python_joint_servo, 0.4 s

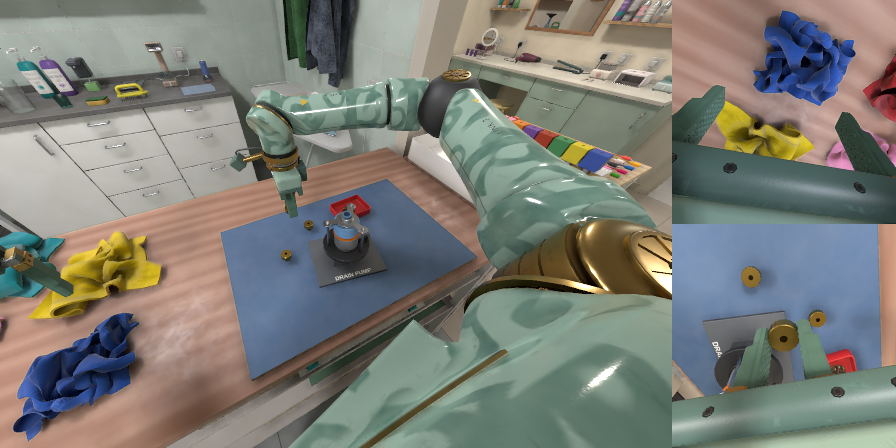R joints 106 43 -102 95 -115 100 -52, 515 -228 155, 1 0 -100, 95 -30 1, 27. L joints 107 41 -95 91 134 -112 86, 525 222 206, 0 0 -100, 0 100 0, 110. Torso joints 332. Base. Head -40 46. Camera 131 -51 519, 54 -44 -72, -64 -77 0
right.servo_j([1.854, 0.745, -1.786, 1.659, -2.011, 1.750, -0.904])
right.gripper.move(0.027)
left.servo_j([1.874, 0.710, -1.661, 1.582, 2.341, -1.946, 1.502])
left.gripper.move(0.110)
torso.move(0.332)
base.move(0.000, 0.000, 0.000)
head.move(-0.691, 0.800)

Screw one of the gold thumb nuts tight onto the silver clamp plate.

right.servo_j([2.082, 0.925, -1.853, 1.908, -1.941, 1.857, -1.627])
right.gripper.move(0.000)
left.servo_j([1.875, 0.710, -1.661, 1.583, 2.340, -1.946, 1.503])
